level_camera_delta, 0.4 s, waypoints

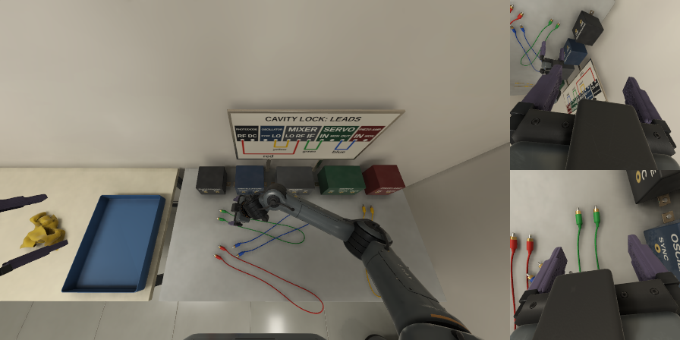R -92 767 166, -47 87 11, 16 -4 99, 94. L -430 362 55, 28 79 54, -40 -42 82, 94. Base. Head 0 64. Camera 872, 0 90 44, 100 0 0

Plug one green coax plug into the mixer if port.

R461503473495508497500 L500500500 B500500500 E500500
